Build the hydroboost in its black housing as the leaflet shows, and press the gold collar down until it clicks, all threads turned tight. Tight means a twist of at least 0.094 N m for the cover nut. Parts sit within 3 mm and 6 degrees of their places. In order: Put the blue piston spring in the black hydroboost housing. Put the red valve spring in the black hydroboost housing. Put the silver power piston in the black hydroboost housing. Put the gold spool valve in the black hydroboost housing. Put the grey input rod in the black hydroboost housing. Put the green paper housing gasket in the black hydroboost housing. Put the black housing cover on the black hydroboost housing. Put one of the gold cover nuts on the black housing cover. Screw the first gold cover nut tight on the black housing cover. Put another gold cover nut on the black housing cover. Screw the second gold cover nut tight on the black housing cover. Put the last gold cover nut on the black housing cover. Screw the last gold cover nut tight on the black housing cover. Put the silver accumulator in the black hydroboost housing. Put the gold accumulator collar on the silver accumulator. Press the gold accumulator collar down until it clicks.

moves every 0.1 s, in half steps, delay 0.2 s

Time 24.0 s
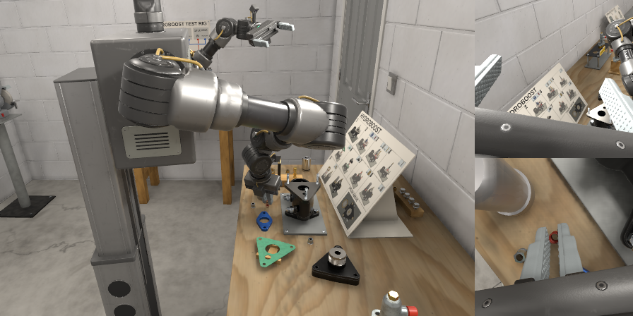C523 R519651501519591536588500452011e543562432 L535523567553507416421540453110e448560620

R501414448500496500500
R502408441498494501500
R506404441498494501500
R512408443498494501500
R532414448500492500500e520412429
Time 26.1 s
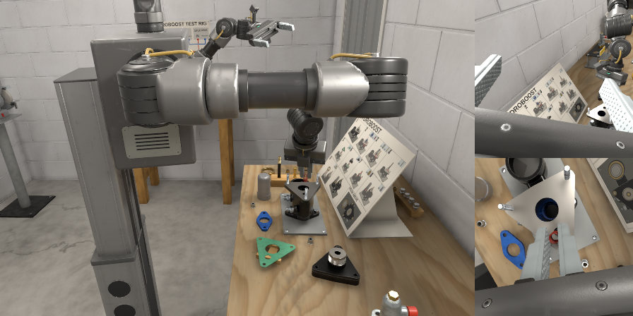C523 R545616477513592538594500467011e554532395 L535523567553507416421540453110e448560620

R502542499501500497500
R499534498
R500522500e500512500
R500516500
R500514500
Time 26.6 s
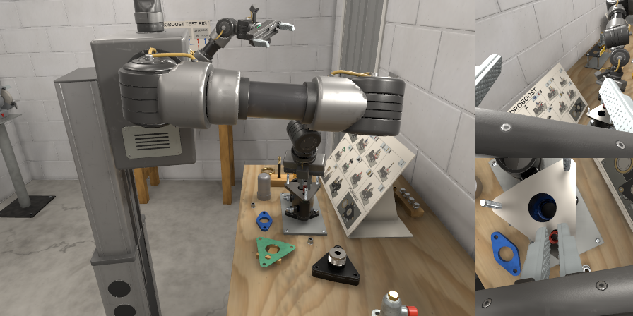C523 R545626477514592538594499467011e553541395 L536523567553507416421540453110e448560620

R500510500
hold
hold
hold
R499500498500500500512
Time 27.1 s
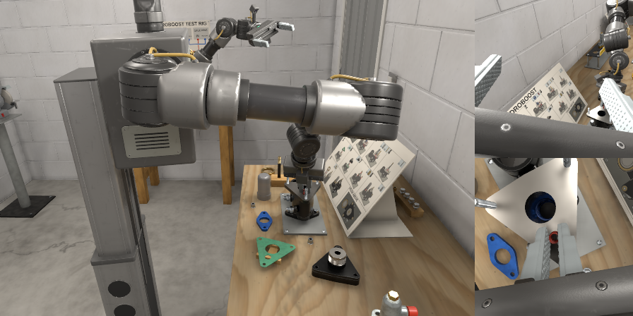C523 R545629477514591538594499467011e553543396 L535523567553507416421540453110e448560620

hold
hold
hold
hold
hold
hold
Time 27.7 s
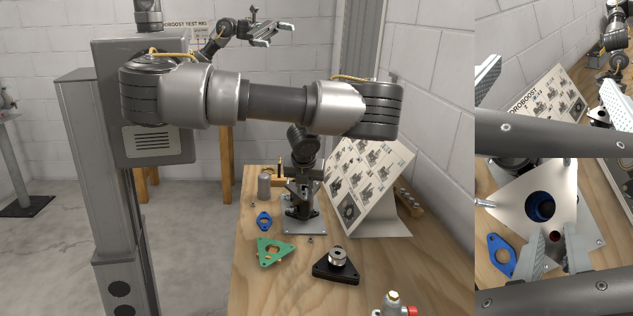C523 R545629477514591538594499467023e553543395 L535523567553507416421540453110e448560620

hold
R500496500 L502504499501498502500
R502476499 L509530500504488507500
R509454496500504500500 L519560502508476516500
R527440482500516500500 L528590502514462524500
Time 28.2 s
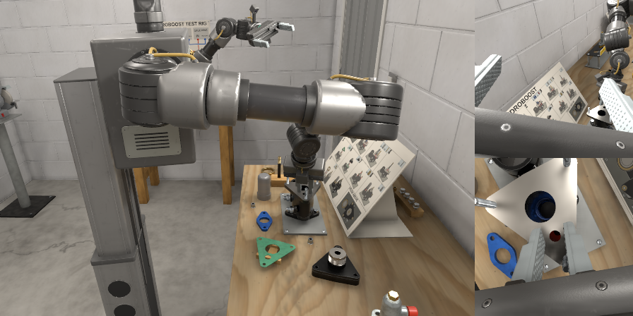C523 R545628477514591538594499467023e553543395 L536524567554508416421539452110e448560620

R546438470501528502500 L535608503516452528491
R557440462501534502500 L536616504515450530500
R561440461500536500500 L536618504513450531470
R562442462500536500500 L534618505510452533500
R560442463500536500500 L532618506507454532471
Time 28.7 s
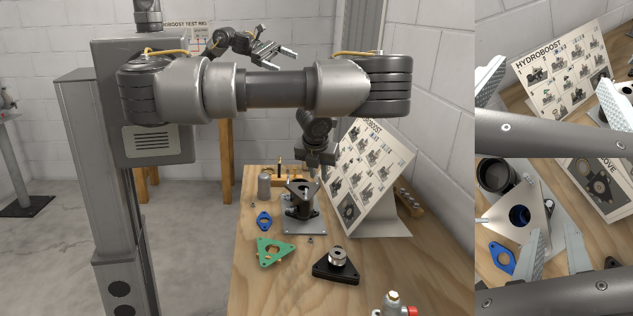C523 R555613470521591535586500448023e553531390 L544550568576532444436530429094e444565618

R562440462502538499500e492446479 L530620507505452533500e543484505
R560440463502536499500 L528620506504452534500e570502496
R561440461500534500500 L528618506500450536500e591510490
R561440461500534500500 L527618504497450535500e598506486
R559444461499534498500 L527616504495452534500e601504478
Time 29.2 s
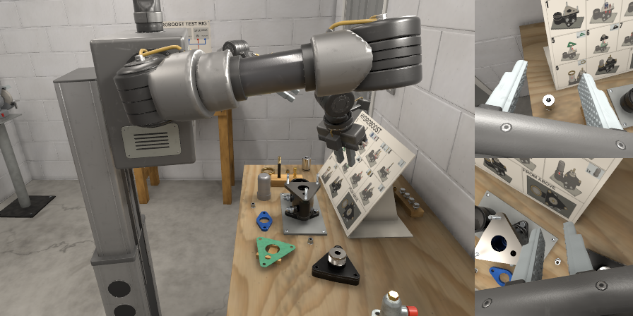C523 R570597460532591527564501423023e551518384 L552581569579558480464519409058e452564619

R552448465499534498500 L524616504494454532500e600508472
R544454471500530500500 L522616500491454531500e599506466
R532466479500522500500 L520616499488452530500e593502462
R518480487 L520614499485450532500e588500461
L519612497482450531500e580502458
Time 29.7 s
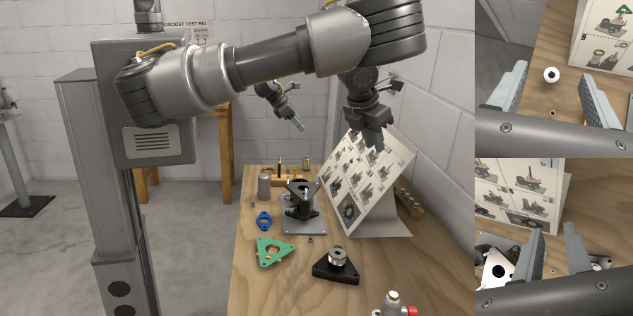C523 R584583451538591517539501408023e549508381 L559611569561579507502507400058e477566612

L514590497486460525500e563500464
L510564497491472518500e545498473
L504532498496486509500e522498487
hold
L497500499
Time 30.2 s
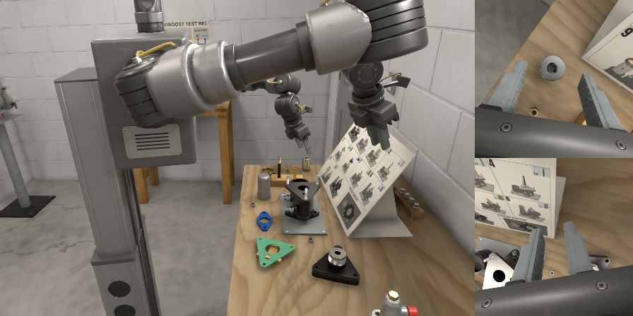C523 R586582450539591516537500407023e548506381 L564635569538591515536501407058e495566602

L499500498500500500500
L500502500
R502500499500502500500 L503518501e499498503
L505532502497500499500e497496504
L506534504
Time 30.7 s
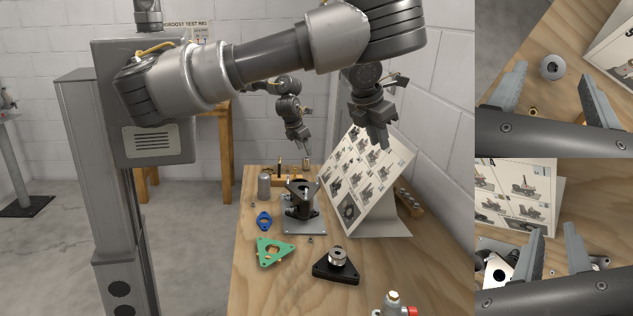C523 R585582450539591516537500407023e548506381 L563636569538591515537500407058e496566602

L506528504
L506524504
L508520503
L505512502
hold
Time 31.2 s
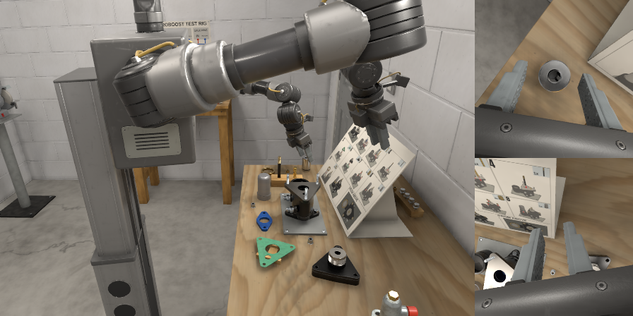C523 R585582450539591515536500407023e548506381 L565644570538592514537499407058e495567601

hold
R498500501 L500500500500500500460
L500500500500500500460
L500500500500500500460
L500498500500500500460
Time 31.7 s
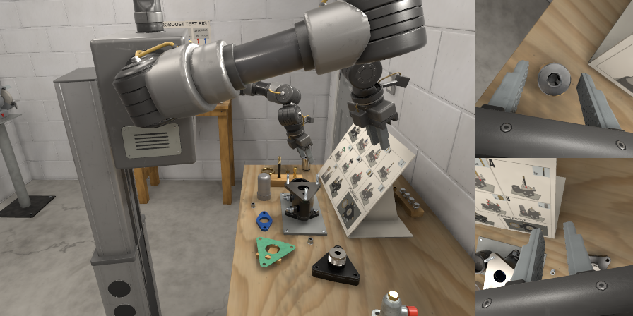C523 R585582450539591515536500407023e548506381 L566645570538592514536499407048e495568601

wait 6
L499498498
hold
hold
L498478496
L496456493
L491434478502510499500
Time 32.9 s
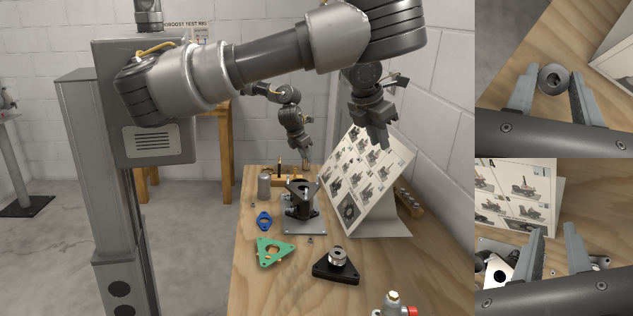C523 R585582450539591515536500407023e548506381 L566645570538592514536499407034e495568601

L483424457502520499500e518448509
L478414442500526500500e526424512
L473410433500530500500e532410506
L470414428500534500500e530410503
L471416425500536500500e531408495
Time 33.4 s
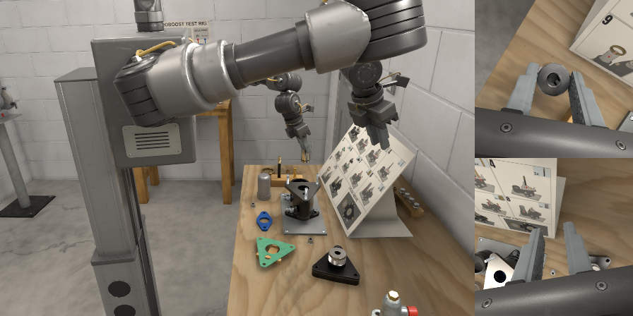C523 R585582450539591515536500407023e548506381 L563629562539591510525499403034e499557603

L471426420500534500500e538408481
L471438411500532500500e547404470
L472458400500532500500e556412452
L475474392500532500500e563430435
L477484384500532500500e568452421
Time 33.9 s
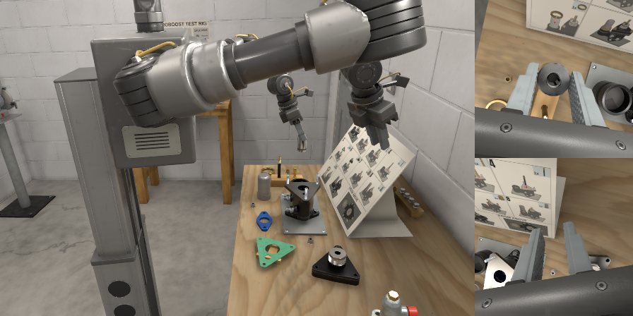C523 R585582450539591515536500407023e548506381 L555610542541591498496500400034e508534599

L480488385500530500500e564472419
L485490385498528501500e562488413
L486490388498528501500e554494412
L490490386500530500500e549494410
L491490388500532500500e542494414
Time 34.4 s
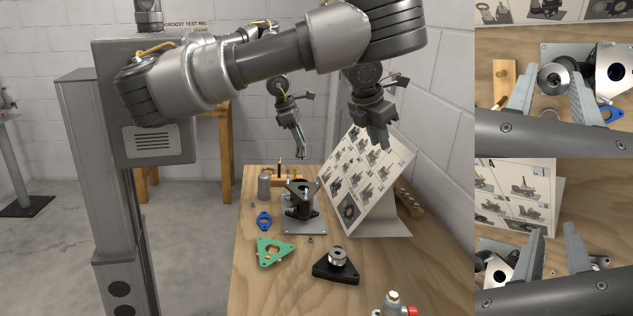C523 R585582450539591515536500407023e548506381 L549606513538591487469500405034e524523579

L495488402499528498500e531496428
L496492421499522498500e522498442
L497498454500514500500e512504467
L499502480500508500500e504506491
L501506497e501510502
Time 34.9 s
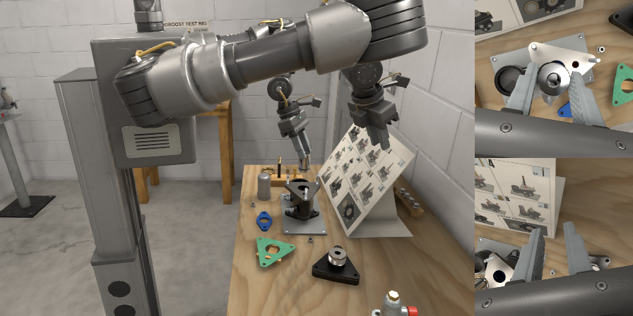C523 R585582450539591516536500407023e548506381 L547604487534591478446500416034e534522559

L499508503e500504500
L498504501
hold
hold
hold
